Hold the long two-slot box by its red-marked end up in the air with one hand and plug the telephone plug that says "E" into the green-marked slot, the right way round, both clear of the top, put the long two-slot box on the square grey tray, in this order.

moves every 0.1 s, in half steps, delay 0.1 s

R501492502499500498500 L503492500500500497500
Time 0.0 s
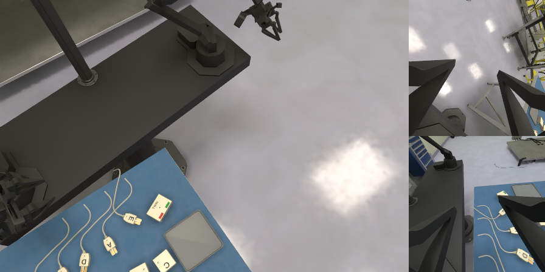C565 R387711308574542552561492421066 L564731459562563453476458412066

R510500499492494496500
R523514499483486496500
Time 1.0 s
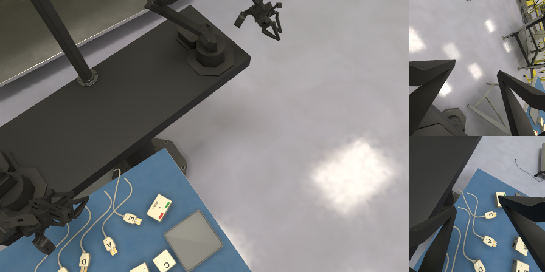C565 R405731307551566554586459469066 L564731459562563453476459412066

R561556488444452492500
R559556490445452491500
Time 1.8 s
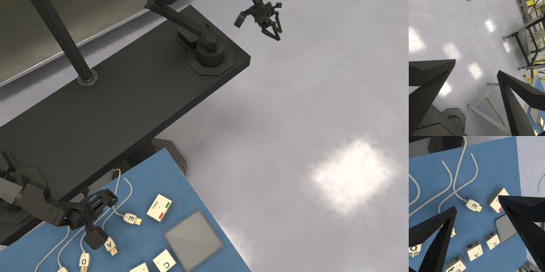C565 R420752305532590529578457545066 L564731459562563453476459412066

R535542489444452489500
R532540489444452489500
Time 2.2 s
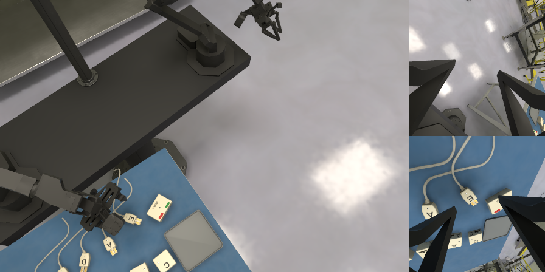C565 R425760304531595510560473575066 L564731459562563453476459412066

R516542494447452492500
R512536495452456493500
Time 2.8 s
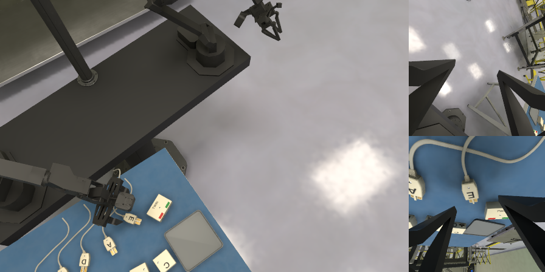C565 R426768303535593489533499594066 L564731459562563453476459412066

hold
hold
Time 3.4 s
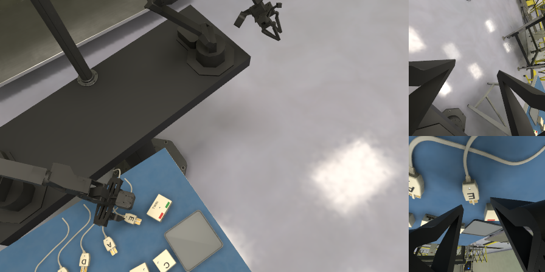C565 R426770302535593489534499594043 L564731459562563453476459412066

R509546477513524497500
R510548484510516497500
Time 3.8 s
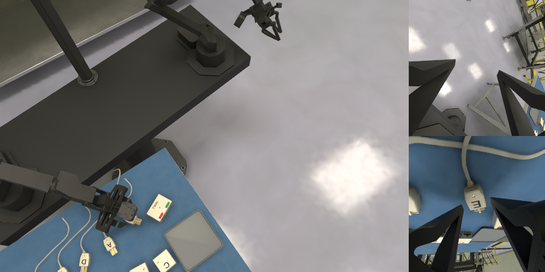C565 R427778299535593491544493590043 L564731459562563453476459412066

R507516496
hold
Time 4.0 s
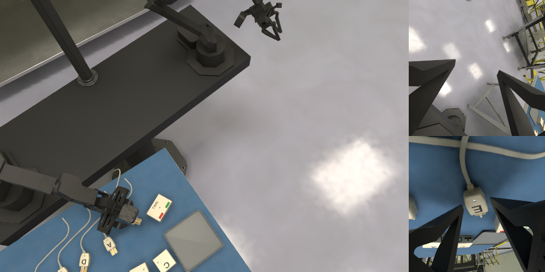C565 R428779299535593491545492589043 L564731459562563453476459412066

hold
hold
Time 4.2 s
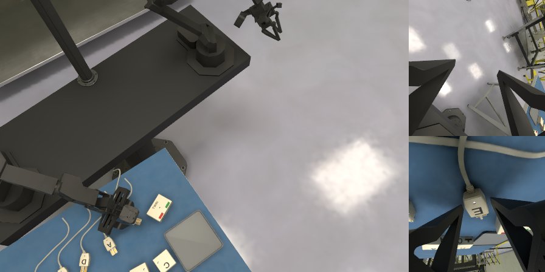C565 R428780299535593490545492589043 L564731459562563454476459412066

R503496500500500497460
R503496500500500497460
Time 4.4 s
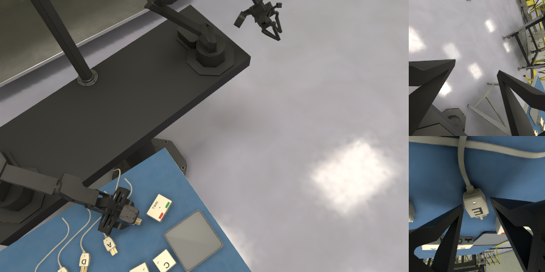C565 R428780299535593490545492589040 L564731459562563454476459412066

R503496500500500497460
hold
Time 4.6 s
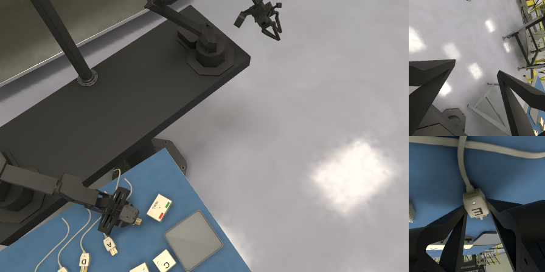C565 R428780299535593490545492589029 L564731459562563454476459412066

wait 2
R507468505499500496500 L486494480501508494500
R515442511498502494500 L467496460502516490500
R523424528498520494500 L439502431506532485500
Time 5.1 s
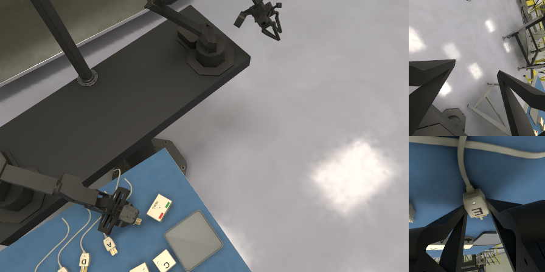C565 R428780299535593491545492589029 L563731458562563453475459412066

R537412542496540493500 L420506411506544482500
R541422549496558493500 L411510400506554482500
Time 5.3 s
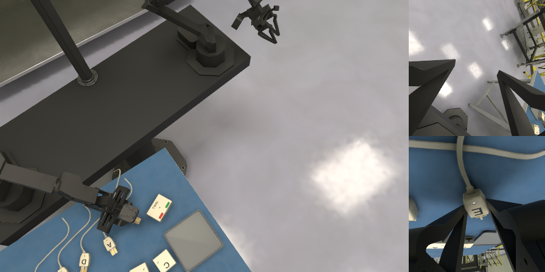C565 R428776301533594488552492585029 L558732452560561448465461415066

R538436549496566495500 L408512400506558485500
R533450543496572495500 L412512404504560489500
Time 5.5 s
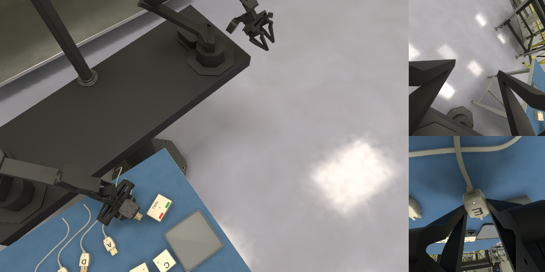C565 R431772306531593482567492574029 L551733444553560440451465421066

R529468538497574500500 L416512412505560493500
R526478538497576500500 L422512419505558496500
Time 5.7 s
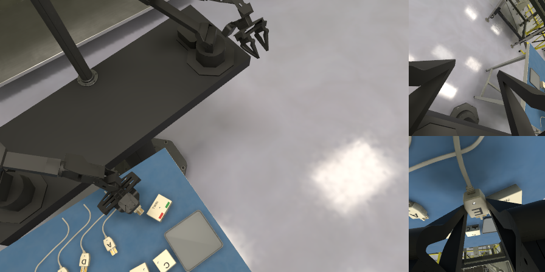C565 R433769308528593478578492562029 L545734438547559434440467427066

R526482538497574503500 L425510422506556501500
R526484538498576501500 L426512424508556504500
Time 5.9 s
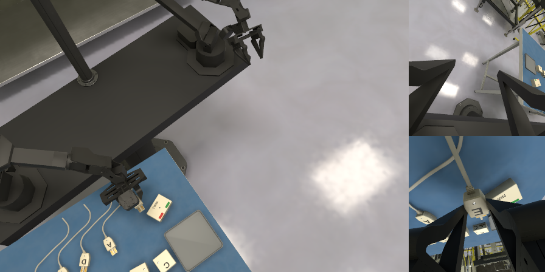C565 R434768312520594471592492537029 L537735429533560427426469441066

R525486539498576501500 L427510425509556505500
R526488541497576500500 L429504424508556504500
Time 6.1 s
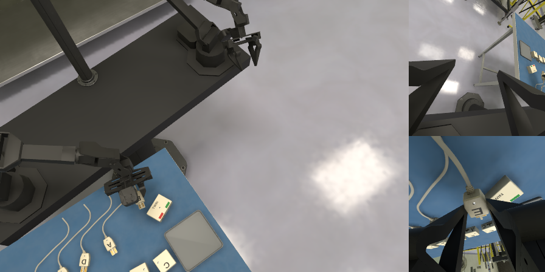C565 R436768315513594468597494522029 L532737425523562425420468449066

R525490542498576501500 L430500423510554502500
R524492545500578500500 L426500421510554502500
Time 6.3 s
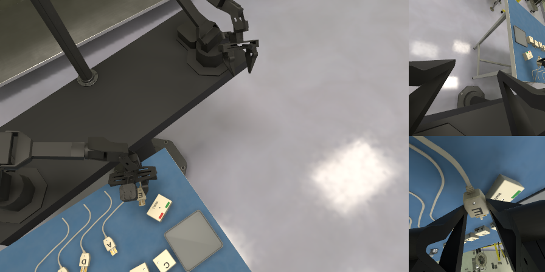C565 R437768318503593465600494493029 L524739418506566425412468465066

R523494543500578500500 L424502418511554501500
R524498545500578500500 L418504415511556501500
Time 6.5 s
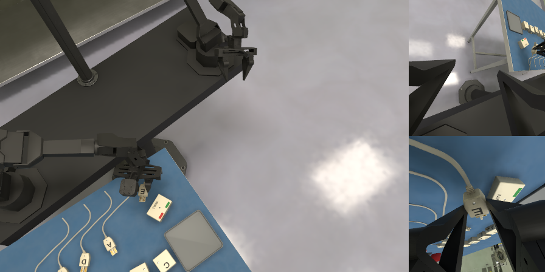C565 R438769321496593465597495477029 L520740413497568427409468474066

R525502549501576502500 L412506407512556498500
R528510558501574502500 L408506402510556497500
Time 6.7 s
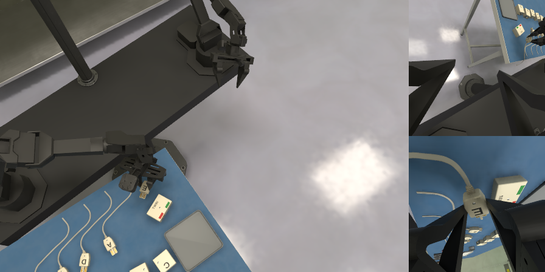C565 R440770324488593466589495455029 L513741407485571431406468488066

R529520559501568502500 L406508396509554495500
R524530550502546499500 L406510394506550492500
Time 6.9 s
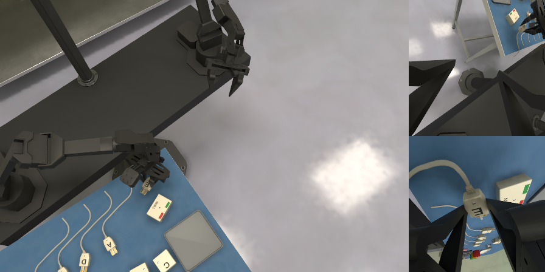C565 R442772329478593471573496432029 L503743398472574439405468505066

R520536536502524499500 L409512394502546490500
R514532520 L415510402499540490500
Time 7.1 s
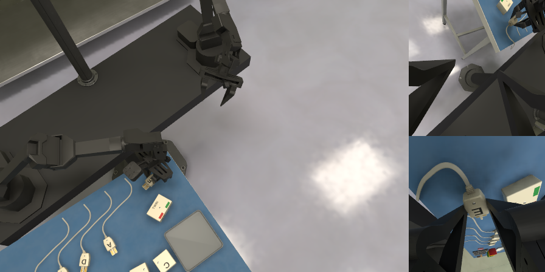C565 R444776333473593474564497423029 L496745390465576446406469517066

R511524509 L426506411498534491500
R509514505 L444502430495524494500
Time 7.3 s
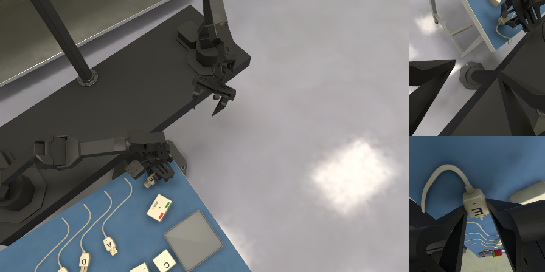C565 R444779334472592475562498422029 L489747383461578451408471528066

R508506504 L459498445493516495500
R508506504 L478494464495510497500
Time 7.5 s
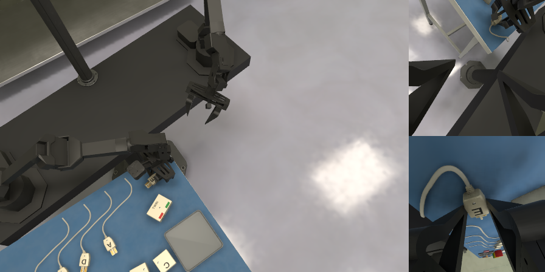C565 R444780334472593475562498422029 L484748378459579454410473534066

hold
L496486485
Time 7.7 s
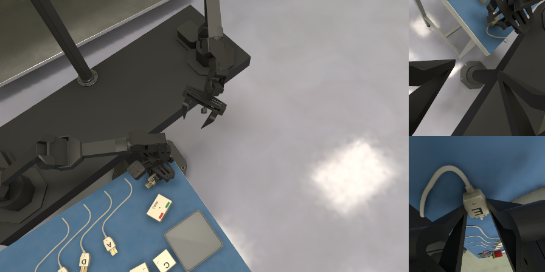C565 R444780334472593475563498422029 L482749376458579455411473537066

hold
hold
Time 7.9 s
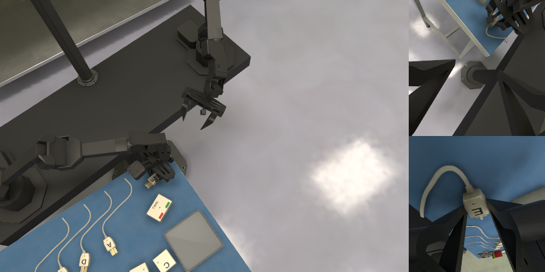C565 R444780334472593475563498422029 L482749375458579455411474537066

hold
hold
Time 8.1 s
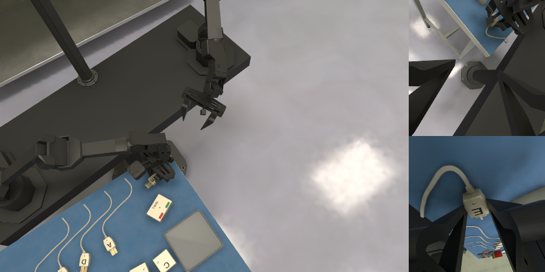C565 R444780334472593475563498422029 L482749375458579455411474537066

R507502505499502496517
R507498505
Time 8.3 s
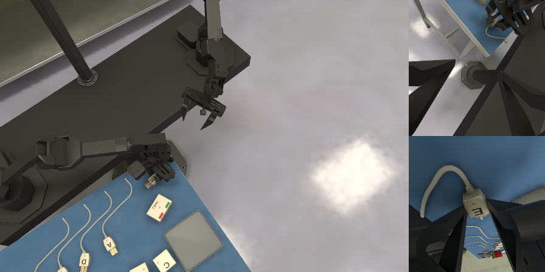C565 R444780334472593475563498422030 L482749375458579455411474537066

hold
hold
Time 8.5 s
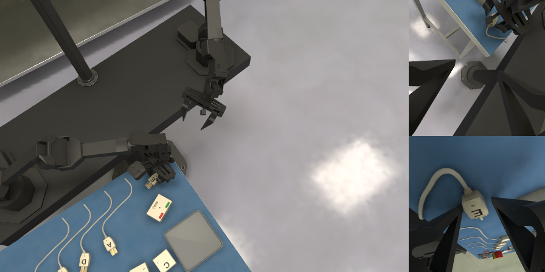C565 R445781334473593475562497422045 L482749375458579455411474537066

hold
hold
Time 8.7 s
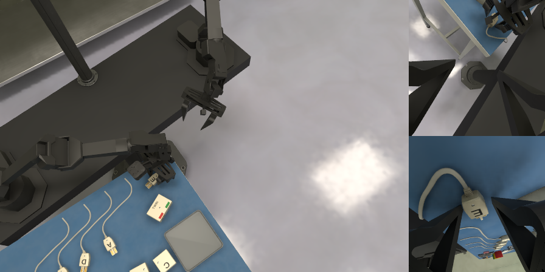C565 R445781334473593475562497422045 L482749375458579455411474537066

hold
R511462507502500496500 L487492485496502498500
R515432506504500492500 L475498474
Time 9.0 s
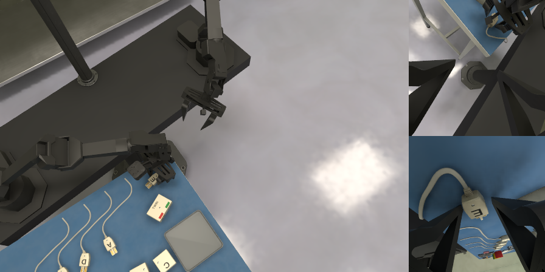C565 R445781334473593475562497422046 L482749375458579455411474537066

R520406499508498488500 L461504460492506496500
R520398486514496483520 L451508447491508495500
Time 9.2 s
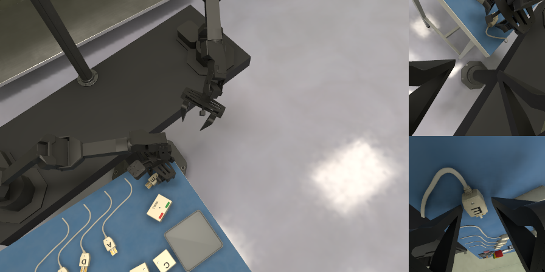C565 R445778335473593475562497422046 L480750373458579455411474538066

R520400471522494476500 L446512438491508495500
R519404458530492467500 L443512435491508495500
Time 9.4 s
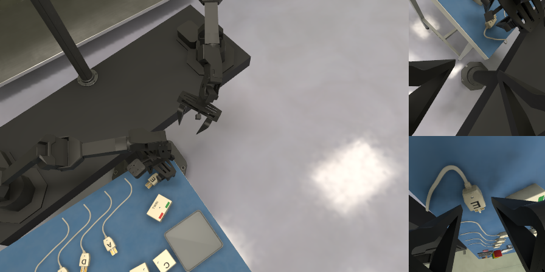C565 R446774334474594478564500423060 L476752370458579455412476540066

R515424449535490463500 L442512437491510495500
R512442446537490464500 L442512437489510493500
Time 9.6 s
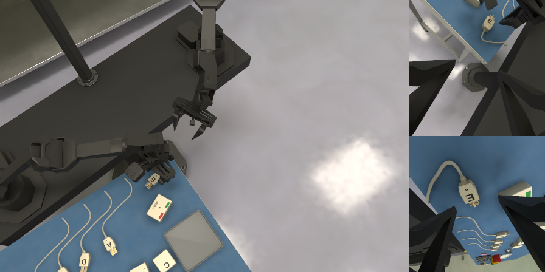C565 R448768331481597486566502425066 L472754365458579455412478542066

R509454443539490465500 L442512437489510493500
R508462441537490466500 L442514437489510493500
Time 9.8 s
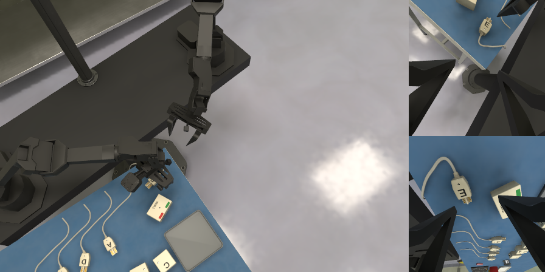C565 R448767328487599493568504427066 L469756362458579455413480545066

R504466436536490465500 L443516438488512492500
R503468435537492464500 L443518438488514492500
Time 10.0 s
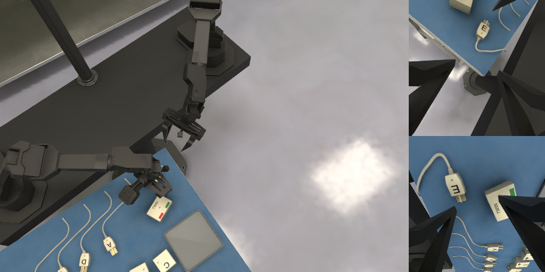C565 R448767322496600506572507431066 L463759357459580455414483548066

R502470431537492464500 L443520438487516490500
R502474425536492465500 L443522441485518489500
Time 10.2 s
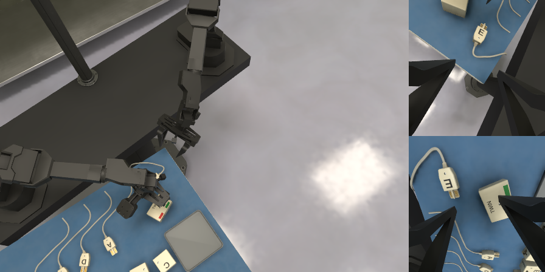C565 R448767317503599517575509434066 L459762353459580456416486552066

R502480425533494467500 L449522446484520487500
R503484432528496471500 L456520453484520487500
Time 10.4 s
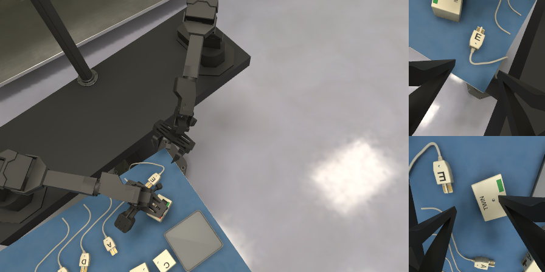C565 R448768310509596527578510438066 L454765349460580456418490556066

R505488446521498475500 L469514463485518489500
R506494464516498482500 L480508473487514490500
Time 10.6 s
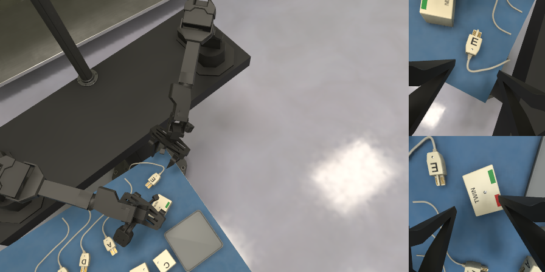C565 R448768305515593535579510439066 L451768346460580456421495562066

R506496482
hold
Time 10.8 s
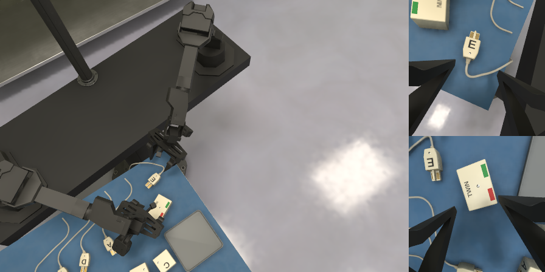C565 R448768301519590538580508440066 L450771345461581456424498565066

L494482487493502501500
hold
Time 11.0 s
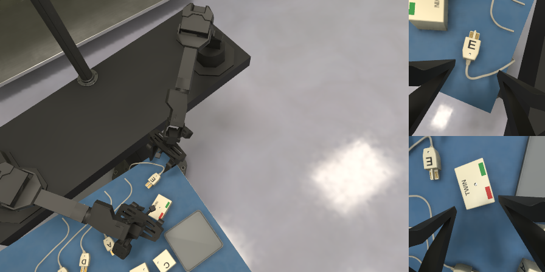C565 R448769301520590539580509440066 L450771344461581456424499565066

hold
R508502506501496492500 L493480472493500504477
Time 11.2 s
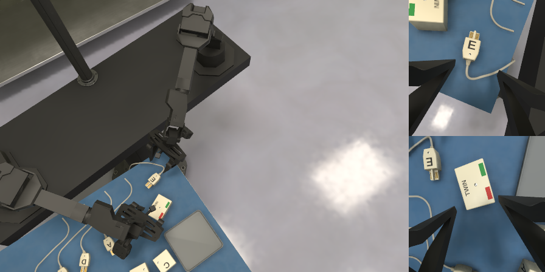C565 R448769301520590540580509440066 L450771344461581456425500566066

R513514513503494487500 L491482458491498508500
R516528516503492487500 L486496446489496509500
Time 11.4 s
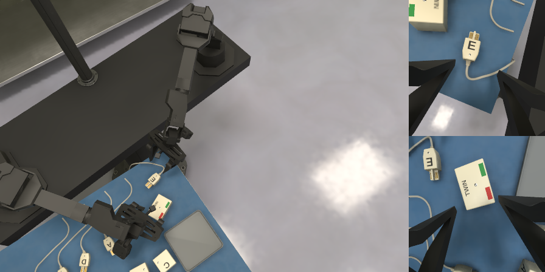C565 R448769301521589540581507441066 L449771343460580455425500566044

R515536518 L488510445491494511500
R513536518501498494500 L489518452491496508500
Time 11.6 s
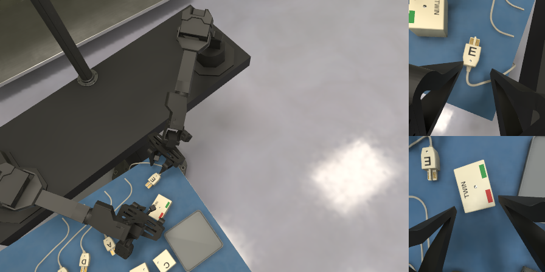C565 R449772302522588541582506443066 L449772341459579454425499566043

R511530517 L489516462492496506500
R509520514 L493508472
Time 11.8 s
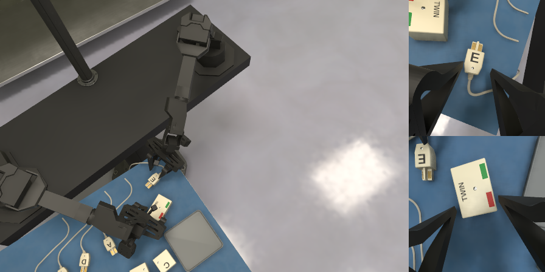C565 R450776304523588541582505444066 L447776337458577453424498565043

R508512509 L493498480
L494490484
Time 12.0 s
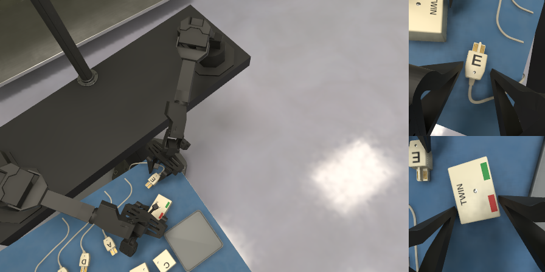C565 R450778305523588541582505444066 L447778336458577452423498564043

hold
hold
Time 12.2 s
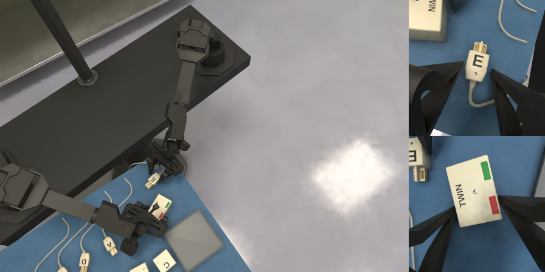C565 R451779305523588541582505443066 L447779335458577452423498564043

R504494505500498497460 L495480488494500502460
R504492505500498497460 L495480488494500502460
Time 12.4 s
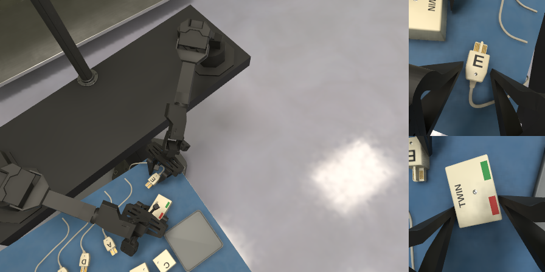C565 R451779305523588541582505443066 L447779335458577452423498564043

R504492505500500497460 L495480488494500502466
R504492505500500497490
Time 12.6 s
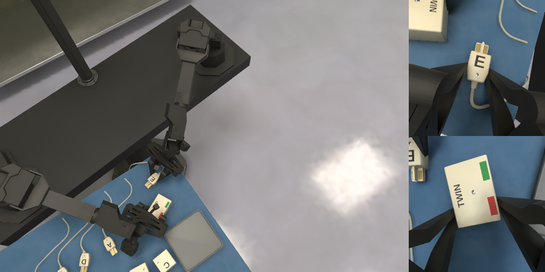C565 R451779305523588541582505444054 L447779335458577452423498564029

R504492505500500497490
R504492505500500497490
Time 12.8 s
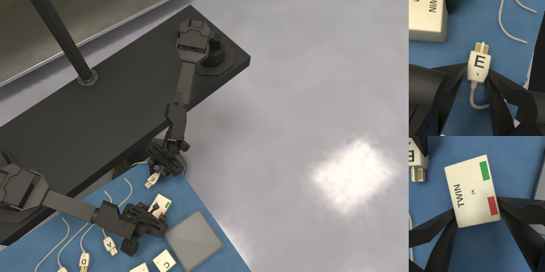C565 R451779305523588541582505443054 L447779335458577452423498564029

hold
hold
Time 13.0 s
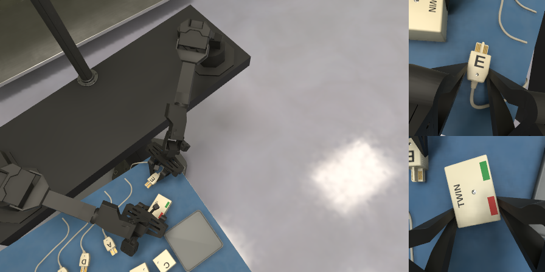C565 R451779305523588542582505443054 L447779335458577452423498564029

hold
hold
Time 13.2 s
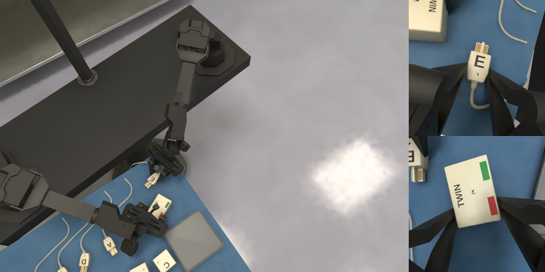C565 R451779305523588542582505443054 L447779335458577452423498564029

R495462504497498497500 L502460493
R485430504496494495500 L509440498
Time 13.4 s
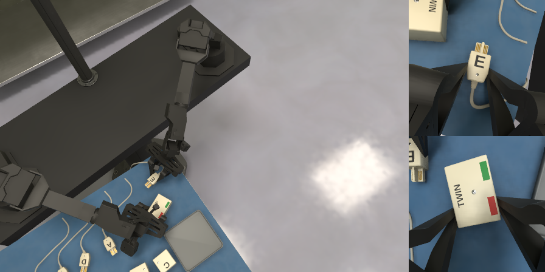C565 R451779305523588542582505443054 L447779335458577452423498564029

R468402511498476494500 L515420503494502502500
R459378519497458490500 L521402509493504501500
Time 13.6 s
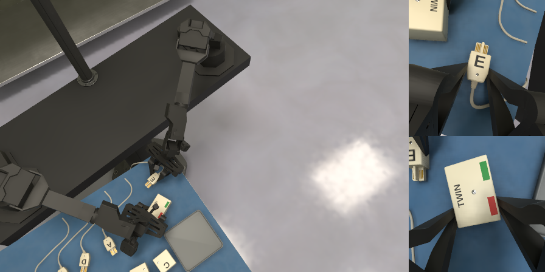C565 R449778305521588542583506445054 L447778336458577453423497564029

R452386527498440488500 L522392513491512502500
R452404530498432488500 L520394517491520502500
